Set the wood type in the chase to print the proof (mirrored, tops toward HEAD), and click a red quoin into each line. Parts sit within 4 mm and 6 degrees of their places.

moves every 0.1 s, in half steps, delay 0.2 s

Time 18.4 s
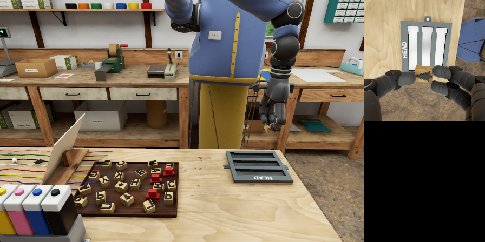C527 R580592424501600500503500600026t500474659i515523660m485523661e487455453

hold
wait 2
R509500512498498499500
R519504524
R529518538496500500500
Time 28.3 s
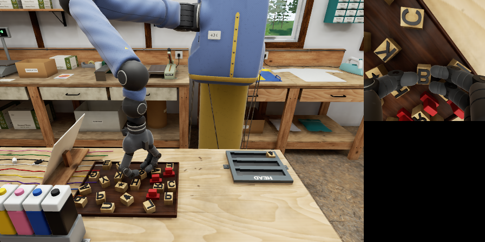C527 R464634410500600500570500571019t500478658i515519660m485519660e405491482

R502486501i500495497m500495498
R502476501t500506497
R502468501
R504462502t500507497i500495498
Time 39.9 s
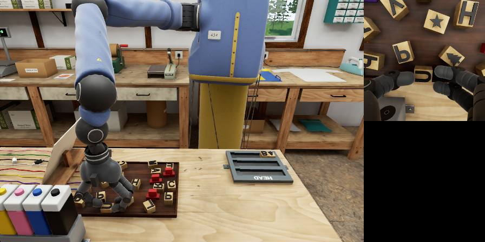C527 R446633370500600500600500497032t500472659i515526660m485527660e422499467

Rt500500499i500499499m500499499
Rt500502497i500497498m500497498
Rt500505496i500495497m500495497
Rt500506497
R502490501t500507497i500495498m500495498
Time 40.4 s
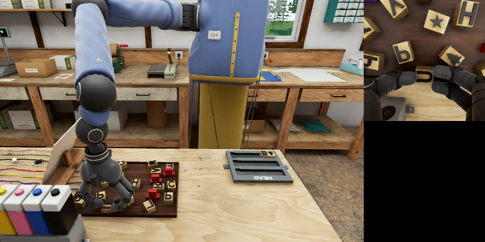C527 R446633370500600500600500497026t500475659i515524661m485524660e422500467

R502484501
R504476502
R504468502
R502462501
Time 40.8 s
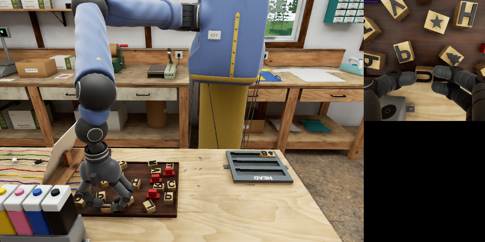C527 R446632370500600500600500497026t500475659i515524660m485524660e422499467

R502462501
R502474501
hold
R504496502
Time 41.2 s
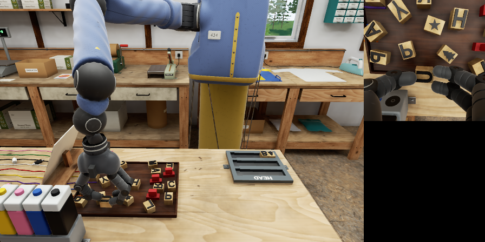C527 R446625370500600500600500497026t500475659i515524660m485524660e421495469

hold
R504494502
R505484503500496500500
R512474507500492500500e509484496
R530464516500486500500
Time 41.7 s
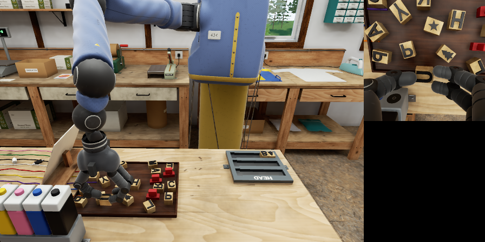C527 R446624370500600500600500497026t500475659i515524660m485524660e421494469

R551456528500478500500
R574454540502474501500
R596460549502472501500
R608468553500470500500
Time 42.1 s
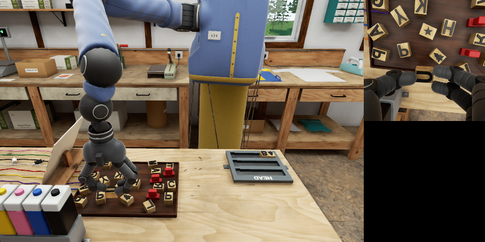C527 R452618373500600500600500507026t500475659i515524660m485524660e420488470

R610474557500466500500e517472493
R610480557503464499500e525474488
R612482558503464499500e528480486
R612486558501462498500e532484483
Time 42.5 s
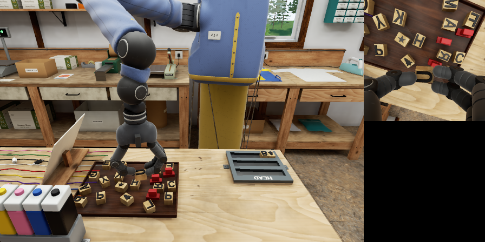C527 R473611384499600499595501530026t500475659i515524660m485524660e422480471

R613488556501460498500
R612492558503460499500
R612496558503460499500
R610498557501460498500e551492473
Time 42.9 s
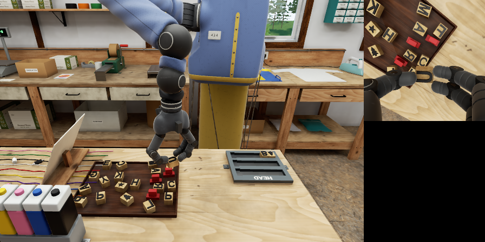C527 R497608396499600499583501556026t500475659i515524660m485524660e429475468

R613500556498458499500e556492471
R613500556498460499500e556496471
R612504558496462498500e561498471
R611508560496462500500
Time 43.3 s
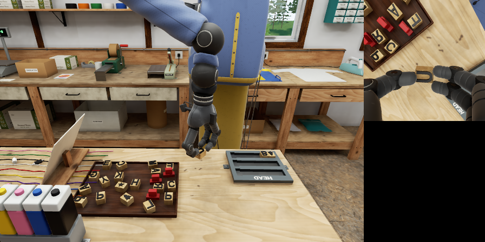C527 R521608409499600499562501578026t500475659i515524660m485524660e440472462

R611510560496462500500
R612514558494464499500
R608518556493466501500e582510469
R607524555493470501500e591512470
